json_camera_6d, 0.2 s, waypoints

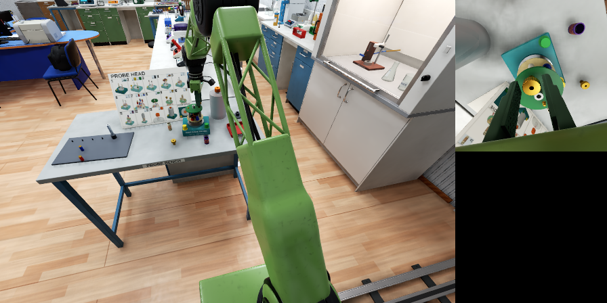R -150 -251 1017, 0 73 68, -4 68 -73, 33. Base. Camera 679, 0 -73 -69
{"arm": {"position": [-0.150, -0.251, 1.017], "rotation": [0.999, 0.026, -0.029, -0.038, 0.684, -0.728], "gripper": 0.033}, "base": [0.000, 0.000, 0.000]}

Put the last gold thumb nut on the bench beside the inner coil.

{"arm": {"position": [-0.150, -0.251, 1.017], "rotation": [0.999, 0.026, -0.029, -0.039, 0.684, -0.728], "gripper": 0.018}, "base": [0.000, 0.000, 0.000]}
